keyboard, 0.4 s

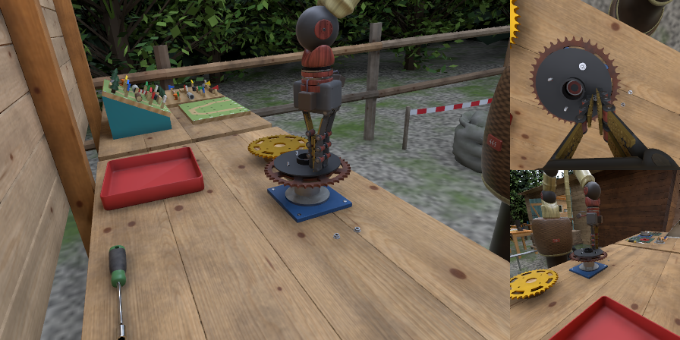R 118 309 709, 0 100 0, 74 0 -67, 7. Base. Camera 435, -3 41 91, 100 8 0

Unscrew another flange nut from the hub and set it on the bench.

> q6 x7
